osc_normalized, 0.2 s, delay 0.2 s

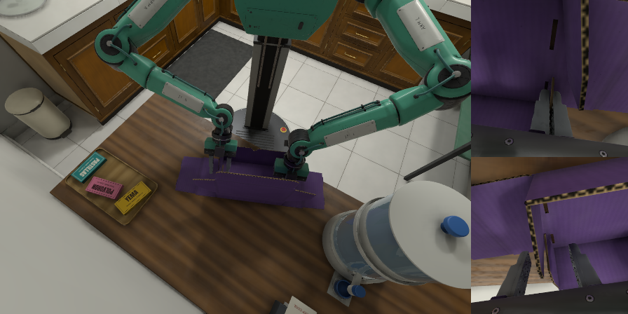R 589 -141 57, 60 2 -80, -3 100 0, 50. L 615 105 38, 39 -2 -92, 3 100 -1, 2. Base. Camera 910 -56 806, -46 -4 -89, -14 99 3

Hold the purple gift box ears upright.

[0.037, 0.002, -0.044, -0.006, -0.008, -0.002, 0.10, 0.000, 0.000, 0.000, 0.000, 0.000, 0.000, 0.98, 0.000, 0.000, 0.000]
